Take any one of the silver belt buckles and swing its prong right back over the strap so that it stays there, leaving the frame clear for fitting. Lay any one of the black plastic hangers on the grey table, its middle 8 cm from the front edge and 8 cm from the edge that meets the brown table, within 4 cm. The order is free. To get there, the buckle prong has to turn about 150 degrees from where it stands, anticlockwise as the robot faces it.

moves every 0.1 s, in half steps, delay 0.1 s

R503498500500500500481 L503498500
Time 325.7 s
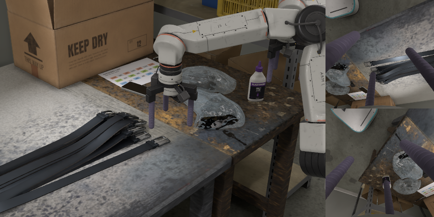C529 R606692654500600500422500438116e699636685 L507697583500600500422500438116e605620587

R493504502500506500500
R478512505500518500462 L501498498
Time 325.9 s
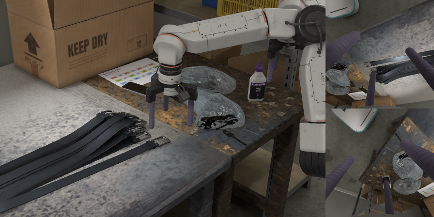C529 R606692654500600500421500438116e699636685 L507697583500600500422500438116e605620587

R460526511500528500500
R448540517500534500476
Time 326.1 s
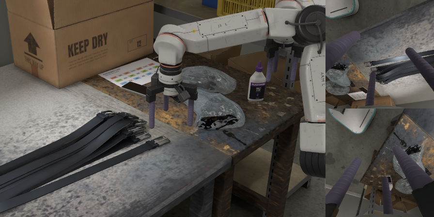C529 R602694655500600500416500445078e697637685 L507697583500600500422500438116e605620587

R441554519502536501500
R437564521502536501478
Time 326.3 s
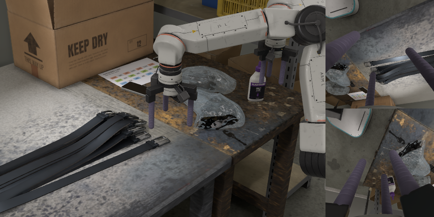C529 R596699657501600500410501457059e691638685 L507697583500600500422500438116e605620587

R438572520500536503500
R442578518500536503478
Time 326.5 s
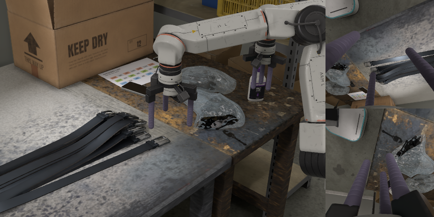C529 R588707659501600500405501470040e684641686 L507697583500600500422500438116e605620587

R445582517500536503500
R449586516502536501486
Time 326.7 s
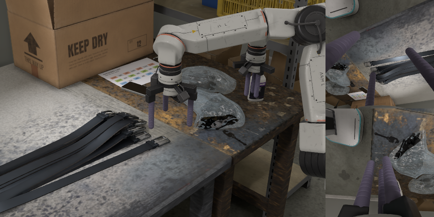C529 R582716661501600500401501484021e678645687 L507697583500600500422500438116e605620587

R455588515502536501500
R459590513500536503500
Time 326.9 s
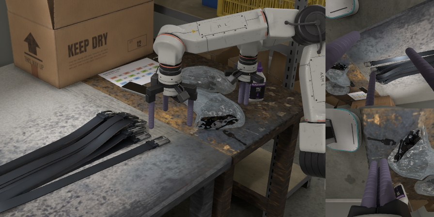C529 R576726663501600500400501498009e672650687 L507697583500600500422500438116e605620587

R467586512500536503500
R475574508500536503500
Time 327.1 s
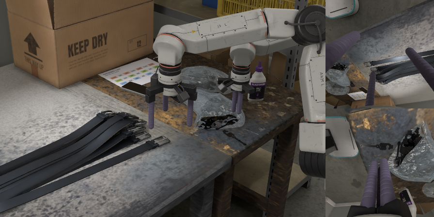C529 R572736664501600500401501512010e667655688 L507697583500600500422500438116e605620587

R482558506500532503500
R490542502500522503500
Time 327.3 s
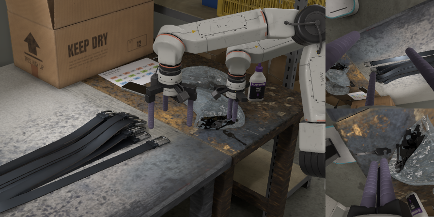C529 R569744665501600500403501525010e663660689 L507697583500600500422500438116e605620587

R496524502502512501500
hold
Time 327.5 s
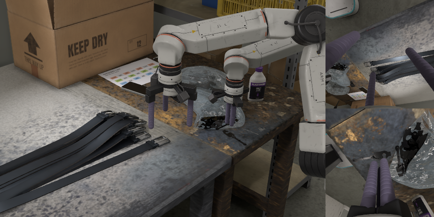C529 R568748666500600500405500532010e661663689 L507697583500600500422500438116e605620587

hold
R503498500
hold
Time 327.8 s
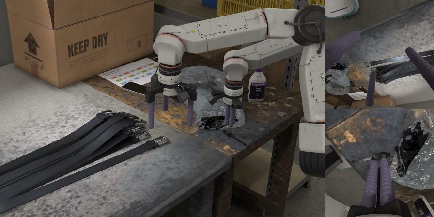C529 R567749666500600501406500533010e661664689 L507697583500600500422500438116e605620587

hold
R506496499
hold
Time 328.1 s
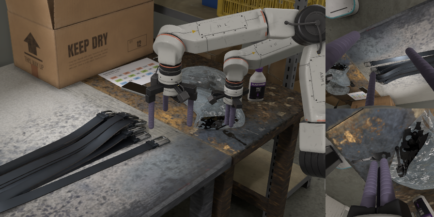C529 R567749666500600501406500533010e661664689 L507697583500600500422500438116e605620587

hold
hold
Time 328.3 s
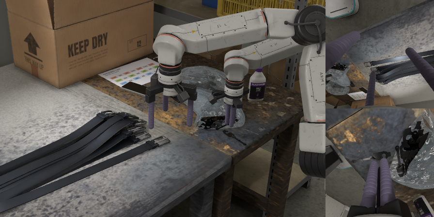C529 R568748666500600501406500533010e661663689 L507697583500600500422500438116e605620587

R504508501 L498500509501500498488
R504520501 L492504519504500495477
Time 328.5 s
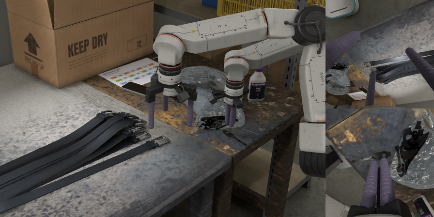C529 R568749666500600501406500533010e661663689 L507697583500600500422500438116e605620587

R503528503 L486510530505500494500
R503532503 L483514537505500494474
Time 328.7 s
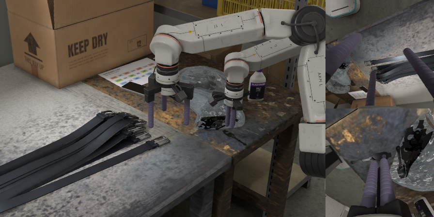C529 R568751666500600501406500533010e661664690 L506698586503600502422503438095e603620587

R503528500 L479518542505500494500
R503522500 L476522545508500493489e450516508
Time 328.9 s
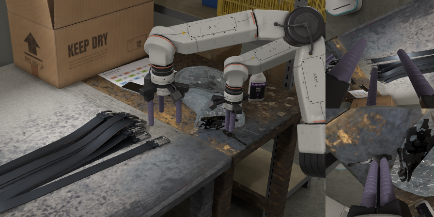C529 R568755666500600501406500533010e660666690 L503700590505600503422506438081e599620586

R503518500 L475524547508500493500e450520511
R501516498 L476526545506500492489
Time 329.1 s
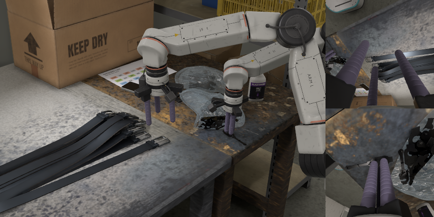C529 R568758666500600501406500533010e660668691 L500703595508599506422510438069e594622587

R498510493 L479528545505500494500
R490510487 L476530545507500495488
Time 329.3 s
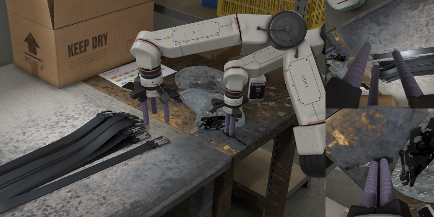C529 R568758666500600501406500533010e660668691 L497706601511599508423514438058e588624588

R479510475 L475534544508500493500
R472510465 L475536541508500493489
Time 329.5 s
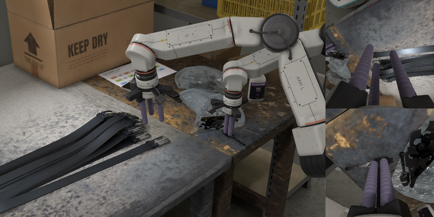C529 R567758665500600501406500533010e659669690 L495709606514599510423517439045e583626588

R466510460 L477536541508500493500e454532512
R464510456 L480536541505500494489
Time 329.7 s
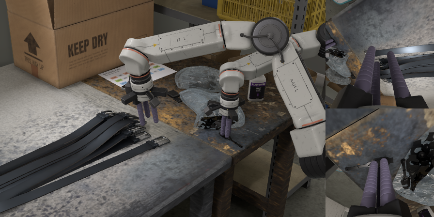C529 R563758661500600501406500533010e655669688 L491714611517598513424521439034e577629588

R462510454 L480538538505498494500
R461510453 L480540538508498493489
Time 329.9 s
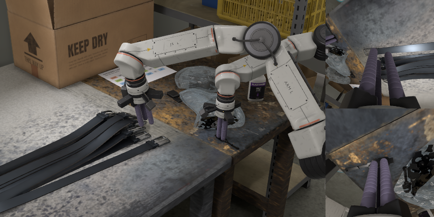C529 R559758657500600501406500533010e651670685 L489718615519597514424524439022e573633590

R462510452 L481542536508500493500
R462510452e459514459 L482542535507500495500
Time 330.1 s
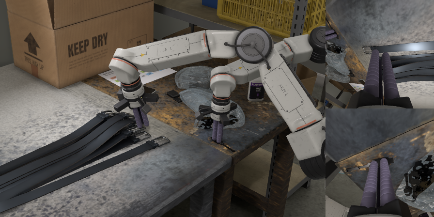C529 R554758652500600501406500533010e647671681 L487723619522596517425528440011e568636589

R461510453 L482542535507500495500
R461510453 L484544533506500492500
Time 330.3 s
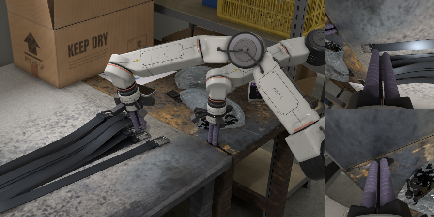C529 R550758647500600501406500533010e643671676 L484728623524595519426531441011e563640590

R459510452 L486548530506500492500
R460510450 L487548528508500493503e463550508
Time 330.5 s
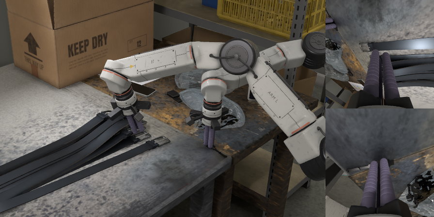C529 R546758643500600501406500533010e638673671 L482733627528594521427535441011e558645590

R462510452 L488542524507500495500
R462510454 L492536519507500495500
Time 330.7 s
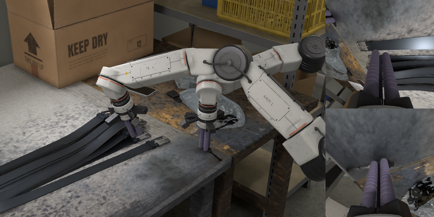C529 R541758638500600501406500533010e634674666 L481739630530592523428538442014e554650590

R472510462 L496526512505498497496
R480510471 L498518506503498497500
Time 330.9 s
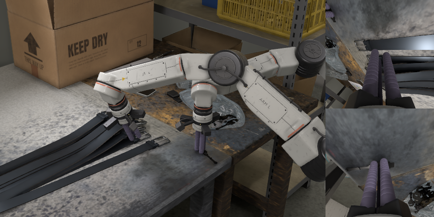C529 R537758634501600501406500533010e631676661 L480743632532591525429541443014e551654590

R489510481 L502508504501500498500
hold
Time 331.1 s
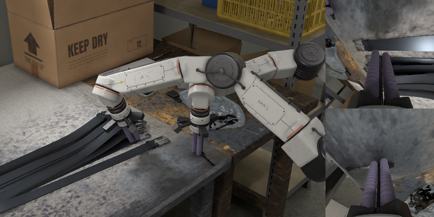C529 R535758632501600501406500533010e629677658 L479745632533591526429542443010e549656590

hold
hold
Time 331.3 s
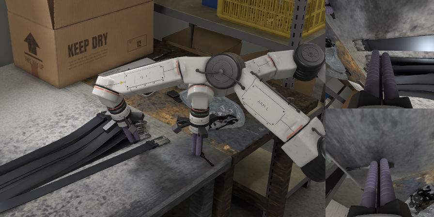C529 R535758631500600501406500533010e628678657 L479745632533591526429542443010e549656590

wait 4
L503496500
hold
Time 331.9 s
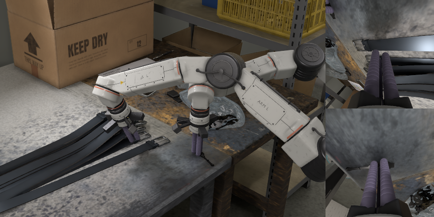C529 R535758631500600501406500533010e628678657 L479745632533591526429542443010e549656590

L503498500
hold
